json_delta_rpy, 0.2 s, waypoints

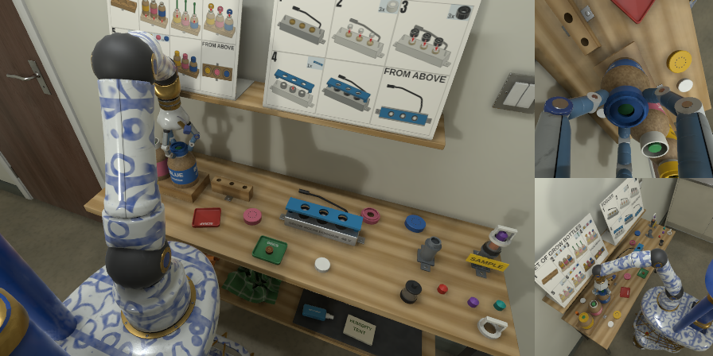R 473 199 170, 1 2 -100, -49 87 1, 50, tips 0 -30 145, 30 18 145, -29 18 146. Base. Camera -171 -342 747, 70 27 -66, 36 -93 0

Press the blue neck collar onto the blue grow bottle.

{"arm": {"position": {"x": -0.2, "y": 0.2, "z": -14.3}, "rotation": {"roll": -0.2, "pitch": 0.3, "yaw": 0.0}, "grip": 0.25, "thumb": {"thumb_x": 0.0, "thumb_y": 27.4, "thumb_z": -12.6}, "index": {"index_x": -37.0, "index_y": -22.0, "index_z": -20.9}, "middle": {"middle_x": 37.0, "middle_y": -22.1, "middle_z": -21.9}}}
